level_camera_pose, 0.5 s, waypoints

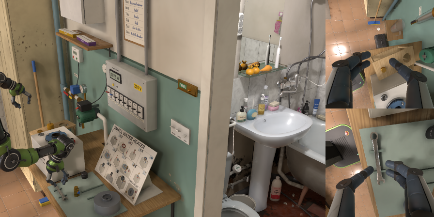R -542 1132 1600, 4 99 9, 84 -9 54, 26, tips 0 -22 145, 12 21 146, -12 21 147. L -866 886 2089, 11 94 33, 91 -22 35, 42, tips 0 30 146, 12 -28 146, -12 -29 147. Base. Camera 1207, 0 40 92, 100 -1 0
R364783650504599509584491554026t500500500i500500500m500500500 L283721772511594533591478535042t500500500i500500500m500500500 B500500500

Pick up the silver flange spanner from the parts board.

R365796649500600500582500558026 Lt500500499
